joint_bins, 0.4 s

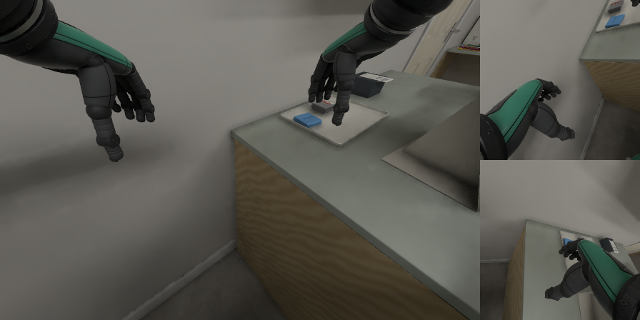R joints 114 51 -65 110 76 -95 50, 544 -162 1033, -2 0 -100, 100 8 -2, 83, tips 15 -2 125, 21 96 125, 4 96 126, -13 97 121, -28 97 106. L joints 114 57 -58 129 82 -105 66, 444 157 1039, 1 0 -100, -100 0 -1, 83, tips 15 2 125, 21 -96 126, 4 -96 125, -13 -97 121, -27 -93 108. Torso joints 134. Base. Head 0 24. Camera 215 0 1176, 76 0 -65, 0 -100 0

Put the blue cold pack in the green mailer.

125 86 118 36 119 160 63 222 128 128 128 128 128 128 128 128 128 128 128 128 128 128 128 127 128 127 128 127 129 128 221 128 128 128 128 128 128 128 128 128 128 128 128 128 128 128 129 128 128 128 128 128
